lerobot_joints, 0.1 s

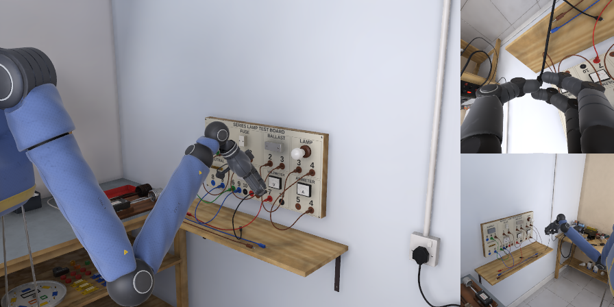R joints 2 23 21 122 26 -99 -68, 637 -672 1078, 43 -42 -80, 85 50 19, 0, tips 0 -7 158, 15 17 164, -15 0 157. Torso joints 887. Base. Camera -831 -1059 1577, 92 31 -24, 32 -95 -1
{"j1.pos": 2.2, "j2.pos": 22.6, "j3.pos": 20.9, "j4.pos": 121.9, "j5.pos": 25.6, "j6.pos": -99.0, "j7.pos": -68.3, "grip.pos": 0, "thumb_x.pos": 0.0, "thumb_y.pos": -7.0, "thumb_z.pos": 158.1, "index_x.pos": 15.2, "index_y.pos": 17.1, "index_z.pos": 164.0, "middle_x.pos": -15.2, "middle_y.pos": 0.0, "middle_z.pos": 157.4, "t1.pos": 887.3, "forward.pos": 0.0, "left.pos": 0.0, "turn_left.pos": 0.0}

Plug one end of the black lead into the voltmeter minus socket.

{"j1.pos": 4.8, "j2.pos": 17.8, "j3.pos": 22.4, "j4.pos": 121.1, "j5.pos": 23.0, "j6.pos": -97.9, "j7.pos": -77.6, "grip.pos": 0, "thumb_x.pos": 0.0, "thumb_y.pos": 9.5, "thumb_z.pos": 146.3, "index_x.pos": 15.2, "index_y.pos": -5.2, "index_z.pos": 150.7, "middle_x.pos": -15.2, "middle_y.pos": -9.5, "middle_z.pos": 151.6, "t1.pos": 887.3, "forward.pos": 0.0, "left.pos": 0.0, "turn_left.pos": 0.0}
